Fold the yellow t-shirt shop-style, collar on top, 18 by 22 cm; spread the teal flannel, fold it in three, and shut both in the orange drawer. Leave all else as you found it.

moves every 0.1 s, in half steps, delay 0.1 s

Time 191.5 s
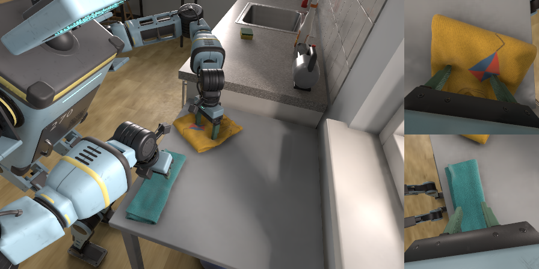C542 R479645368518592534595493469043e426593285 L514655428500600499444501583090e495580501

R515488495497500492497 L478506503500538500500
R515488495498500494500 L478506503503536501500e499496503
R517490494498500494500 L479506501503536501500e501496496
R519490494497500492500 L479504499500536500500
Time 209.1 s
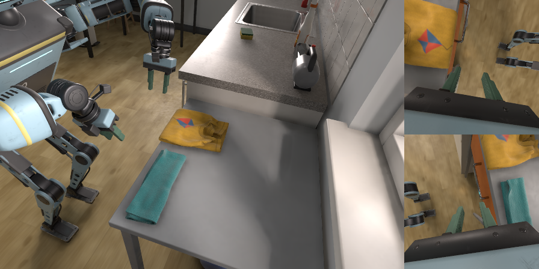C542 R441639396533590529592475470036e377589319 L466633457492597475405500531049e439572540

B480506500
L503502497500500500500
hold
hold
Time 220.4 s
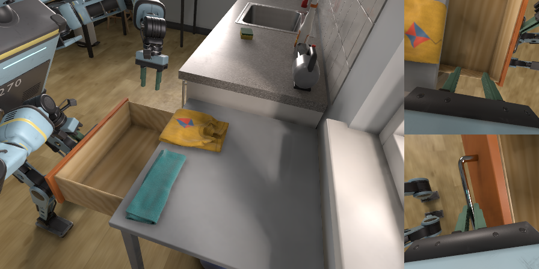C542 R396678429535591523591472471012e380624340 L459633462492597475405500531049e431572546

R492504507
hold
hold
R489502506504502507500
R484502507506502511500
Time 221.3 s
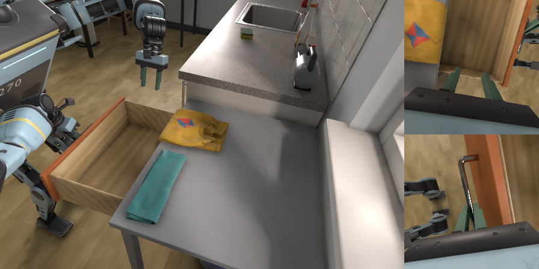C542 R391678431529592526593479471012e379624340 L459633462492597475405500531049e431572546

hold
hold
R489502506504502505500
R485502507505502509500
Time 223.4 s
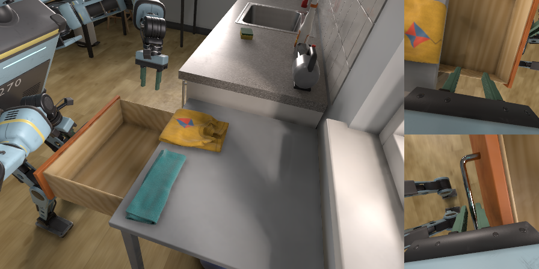C542 R384678433516594531595493469020e378625339 L459633462492597475405500531049e431572546

R500500500500502500510
hold
R500500500
hold
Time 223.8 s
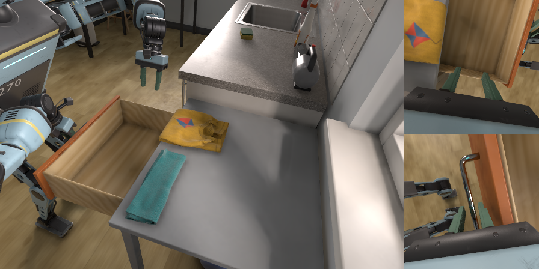C542 R384678433517594531595493469030e378626339 L459633462492597475405500531049e431572546

R501498502
R502484506500500506500
R504466511500500513500
R507456515499500515500
R509452514499500515503
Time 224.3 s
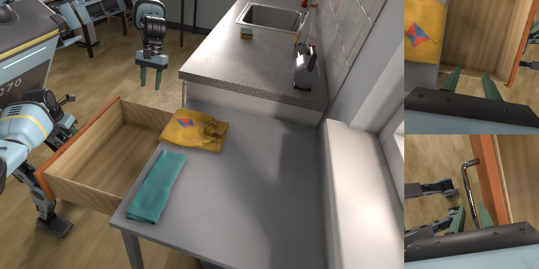C542 R385674435511595530595499469030e380623341 L459633462492597475405500531049e431572546

R510448511501500516500e521460508
R515446506502500514500
R523448501502500508500
R535454497
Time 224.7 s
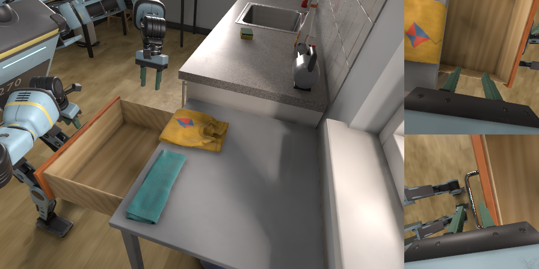C542 R388662437501595531595509469033e385615343 L459633462492597475405500531049e431572546

R549458490501500497500
R556464486503500495504 L502500499
R562468484502500493500 L507504496497500499500
R564472483501500491505 L512506492495500497500
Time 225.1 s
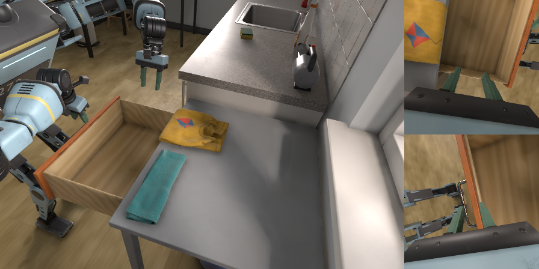C542 R398654434503595532595508469037e385610341 L459633462492597475405500531049e431572546

R568474484501500491500 L518508490494500496500
R570478483501500489500e500478494 L520510489494500496500
R574480482501500489500 L521512487492502496500
R573484480501500489504 L521510487492502494500
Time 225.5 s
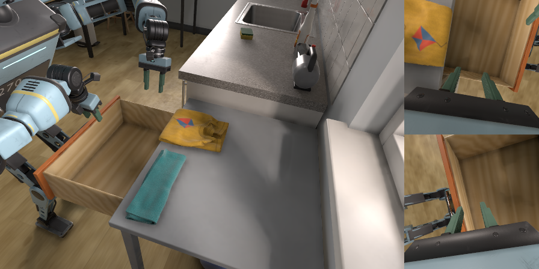C542 R413649431510594533595501469039e385606340 L463635459494596471405504531049e432574545

R574488482503500489500 L522510484492500494500
R572492483503502489500 L522512484492500494500
R573496485501500489500 L524512484492502494500
R573498487500500487503 L525512486492502494500
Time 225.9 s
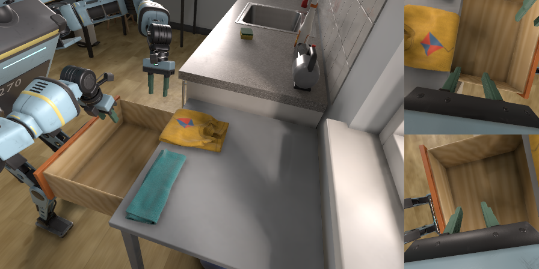C542 R429646427517593534595495469043e385604340 L467637456498594465406510532049e433577544

R573498487500500487500 L527514485492500494500
R571498485501500489500 L525514486492500494503
R569498486501500489500 L524512484492500494500
R568500488503498489503 L524510484492502494500
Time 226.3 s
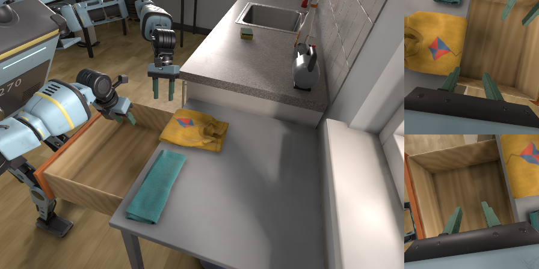C542 R444646424524591535594487469046e387605342 L473640453501592460406515532052e435580543

R566500489501498489500 L525512486492502494500e504506492
R566500489501500489500e512496517 L525512486490500495500
R563498492501500489500 L523510486492500494500
R560498491501500491500 L521510487492500494500
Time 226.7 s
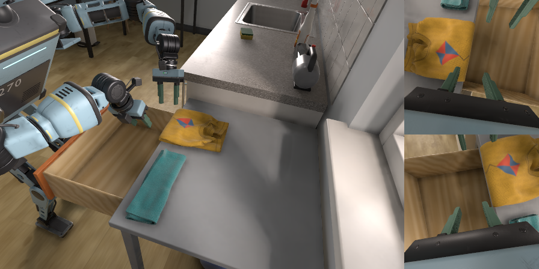C542 R459645422530588536593480470049e390605346 L478642450505589454407521531052e436582541

R556500490501500491500 L521512487492500496500
R554498491501500491503 L521510487492500496500
R551498494499500492500 L517510488494502496500
R544498494499500492500 L514506491494502496500
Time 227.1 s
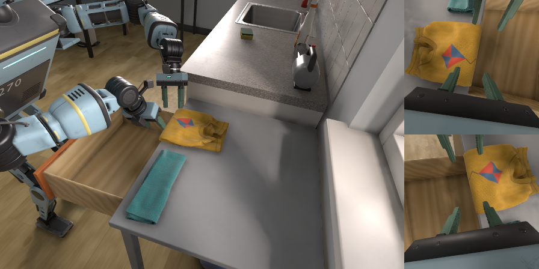C542 R471645421535586537592475470052e392605350 L482645447507586449408526530052e437585539

R527498498 L509504495
hold
R500500500
hold
hold
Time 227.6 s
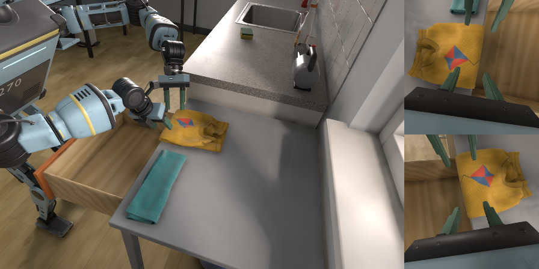C542 R475645420538585537591472470052e394605353 L484645446508585448409528530052e437586538

hold
R502504506 L498506501502498499500
R504508511498502501500 L499510503504498499500
R503512516496502501500 L501514502506498498500
R502514514494500502500 L501516502506498498500
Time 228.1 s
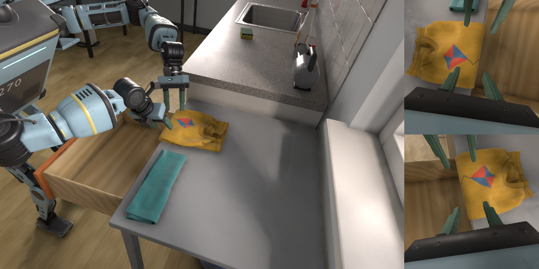C542 R476646422538585536591472470052e394606354 L484647446509586449409528530052e437586538

R501516510494500502500 L500518500
R502516506496502501500 L500520500504500499500
R501518502 L501520502
R500520500 L500518500
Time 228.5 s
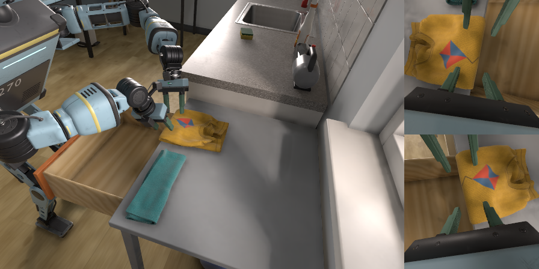C542 R476650424537587533591472470052e396606357 L484651446510587452409528530052e438587537

R500520500 L500518500
R500520500 L500518500
R500520500 L500518500
R500518500 L500514500
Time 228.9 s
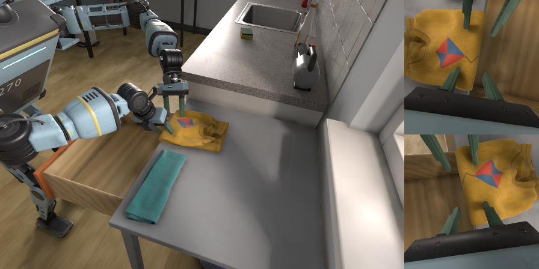C542 R476654424537587533591472470052e396608358 L484654446510587452409528530052e438588537

L500508500
hold
hold
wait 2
R504500499498500501493 L502500499500500500493
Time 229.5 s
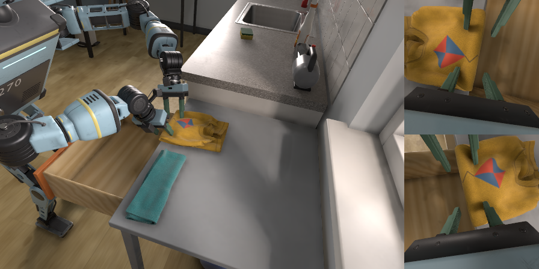C542 R476656424537587533591472470052e395609358 L484656446511587452409528530052e438589536

R505500496498500501486 L506500498500500500486
R508498498 L508500498
R508500498501500502493 L508500498501500502493
R508500498 L508500498
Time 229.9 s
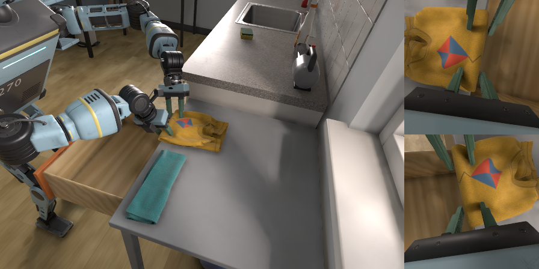C542 R477655423537587532591472470032e396609358 L485655446511587452409528530032e438589536

R508500498500500500492 L508500498500500500492
R508498498 L508500498
R508500498500500500495 L508500498500500500494
R508500498 L508500498
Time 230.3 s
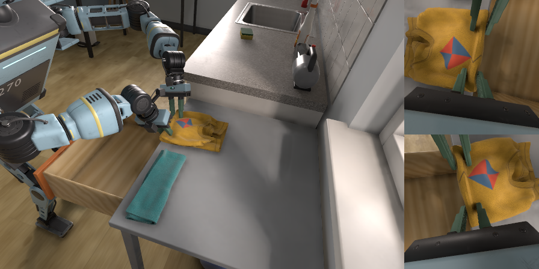C542 R479655423537587532591472470019e396609359 L487655445511587452409528530019e439590535

R508500498500500500495 L508502498500500500496
R506500498 L506500498
R506500498 L506502500
hold
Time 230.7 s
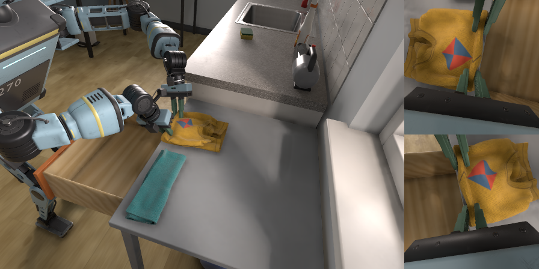C542 R480654422537587532591472470014e397608360 L488654445511587452409528530015e439590534

R502502499 L502502499
hold
R500502500500500500493 L500502500500500500493
hold
hold
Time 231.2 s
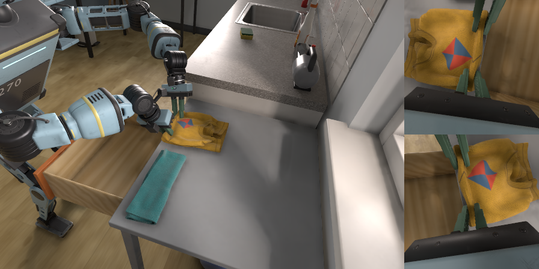C542 R480654422537587532591472470012e397608360 L488654445511587452409528530011e439590534

hold
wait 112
R498496501 L497496503
R494486502 L493488504
R490480503 L490480503
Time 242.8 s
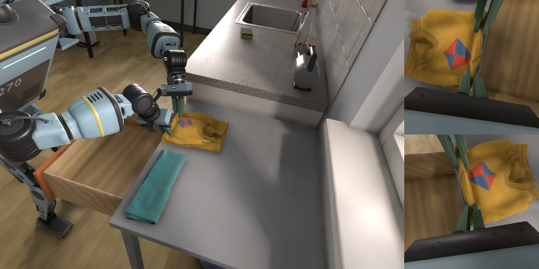C542 R480653422537587532591472470008e397608360 L488653445511587451409528530009e439590534

R490476503499500498500 L490476503
R490472503 L490472503499500498500
R489470504499500498500 L489472504
R487472504499500498500 L489472504499500498500e496478512
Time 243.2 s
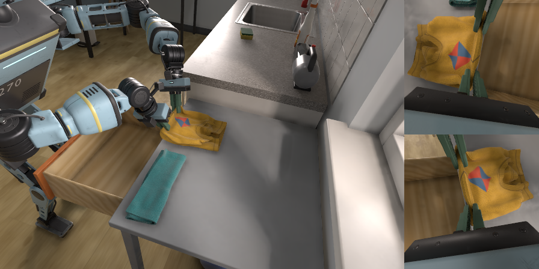C542 R478648423538587532591471470008e396606358 L485648446511587451409529530008e438587536

R489472504 L489470504499500498500
R489470504499500498500 L489468504499500498500
R486470502499500498500 L486470502499500498500
R486468502499500498500 L486468502499500498500
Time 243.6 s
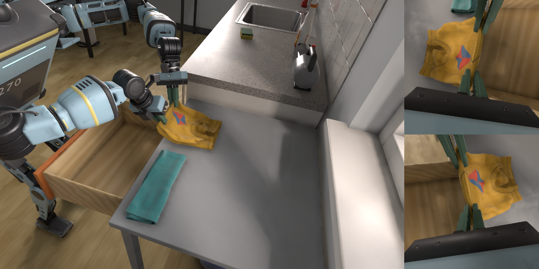C542 R475642424539586532590470470008e396602357 L483642447513586451409530530008e437583539

R486466502499500498500 L484468503499500498500
R487466504499500498500 L486466502499500498500
R486468502499500498500 L486468502499500498500
R488470502499500498500 L488468502499500498500
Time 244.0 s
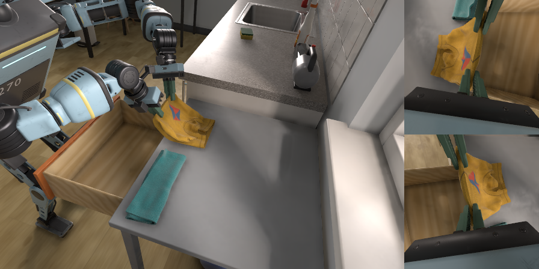C542 R472635425541586531590468470008e395599354 L480635447514586451410532530008e435580542

R488468502 L488468502499500498500
R488468502499500498500 L489468499
R487470500 L489470499499500498500e493482504
R489470499 L489472499e493482504
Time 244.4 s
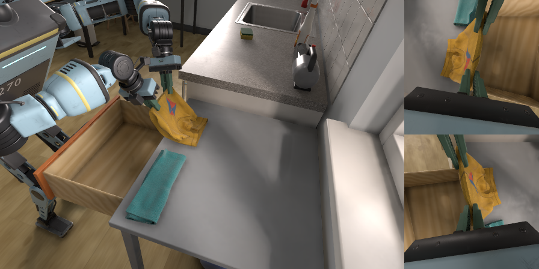C542 R469628425542585531589467470008e394596353 L477628447515585450410533530008e434577543

R489470499 L489472499e493484504
R491472499499500498500 L491472499
R493476498e496480495 L491474499
R494476500 L491474499499500498500
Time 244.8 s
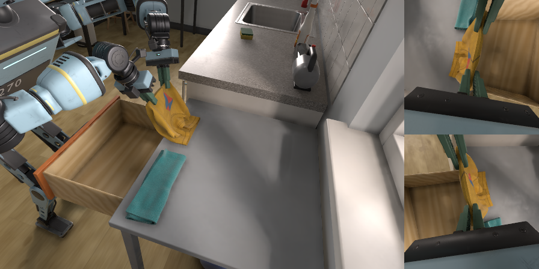C542 R467622425543585530589466470008e394593352 L475622447515585450410533529008e432574544

R494480500 L494480500
R496488499 L496490499
hold
hold
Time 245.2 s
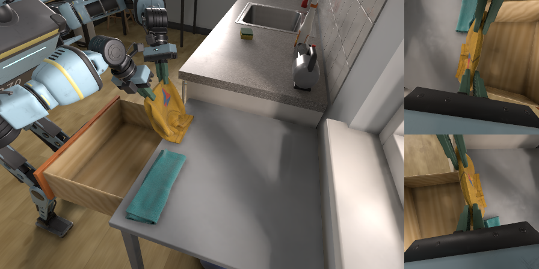C542 R466618424543585530589466470007e393590351 L474619447516585450411534529008e432572545

hold
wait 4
R500492500 L500490500
R500482500 L500482500
R497476499 L499478498
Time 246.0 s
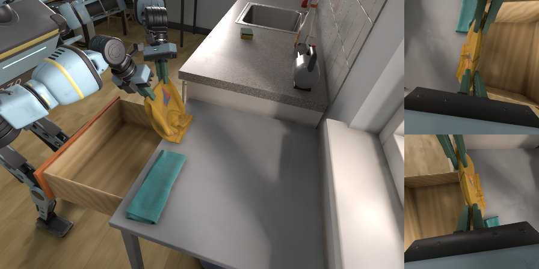C542 R466617424543585530589466470007e393589351 L474618447516585450411534529008e432571544

R495478497 L497478497
R496478495 L497478497
R496478495 L496478495
R494480496 L494480496
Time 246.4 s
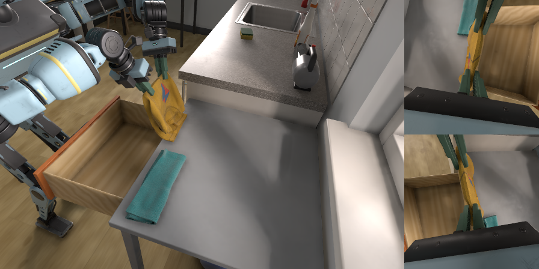C542 R465613424543585530589466470007e393587351 L473614446516585450411534529008e431570544

R492480494 L494480494
R491480492 L491480492
R488480489 L488480489
R485482486 L483482487
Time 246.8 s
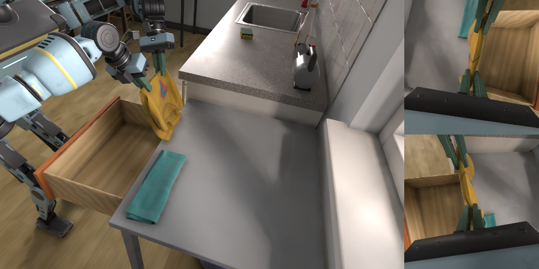C542 R464608422543585530589466471007e392585350 L472609445516585450411534529008e431568543

R480482483 L480484485
R480488483 L480488483
R480496483 L480494483
R480504483 L479502482
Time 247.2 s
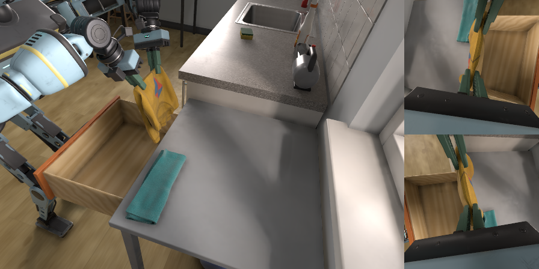C542 R460605419543585530589466470007e390584347 L467606441516585450411534529008e431566541

R479510482 L479510482e499490490
R479514482 L477514480
R479516482 L479516482
R482518483 L484518482
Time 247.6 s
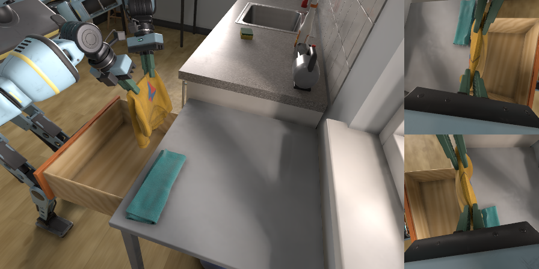C542 R455608415543585530589466470007e387585342 L463608437516585450411534529008e431564539

R486520483 L487520485
R491522486 L491520486
R493524485 L493522485
R494526487 L494526487
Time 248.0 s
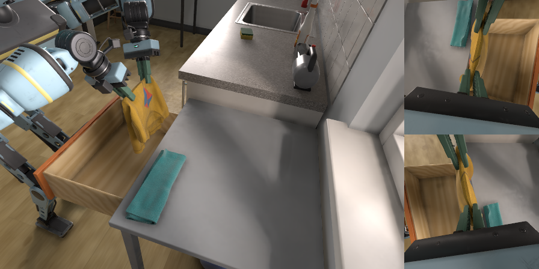C542 R452612412543585530589466470007e384588338 L460612434516585450411534529008e432564537

R494526487 L492528488
R494528489 L494528489
R494530489 L495530491
R495530491 L495530491
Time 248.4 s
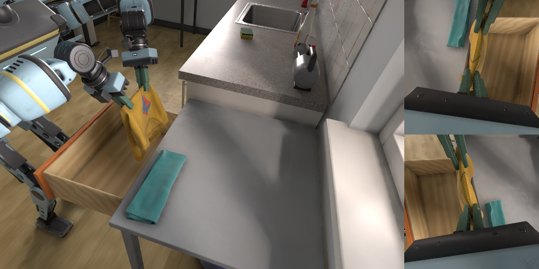C542 R451618409543585530589466470007e382591335 L459618432516585450411534529008e433566535

R496530493 L495530491
R498528494 L498528494e504504492
R498526494 L499526496e503502495
R498526494 L499524496
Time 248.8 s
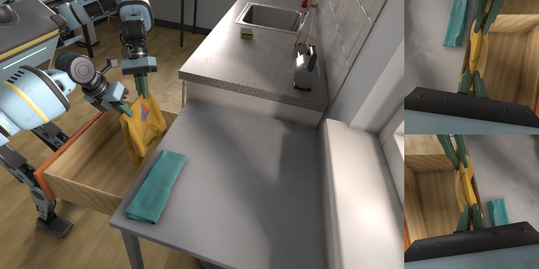C542 R451624407543585530589466470007e380595333 L458624430516585450411534529008e435568533

R499526496 L499526496
R501526496 L501526496
R503524495 L503524497
R503522497e497504497 L503522497
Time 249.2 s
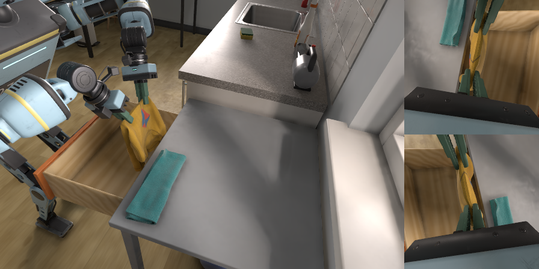C542 R451630406543585530589466470007e379598332 L458630429516585450411534529008e436569532

R503522497 L503522497
R503520497 L505522496
R505520496 L505520496
R505520496 L504520499
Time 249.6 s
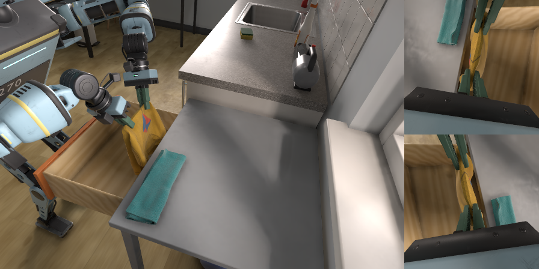C542 R451634406543585530589466470007e378600331 L459634428516585450411534529008e437572531

R503518497 L504518499
R502510499 L502510499
hold
R500500500
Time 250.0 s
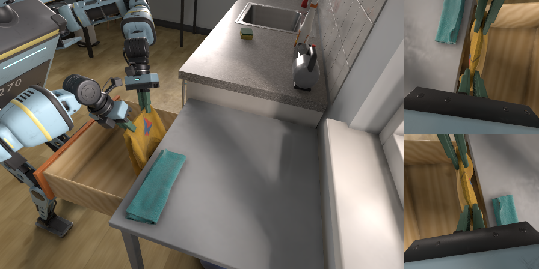C542 R452637405543585530589466470007e378601331 L460638428516585450411534529008e437574530

hold
hold
hold
hold
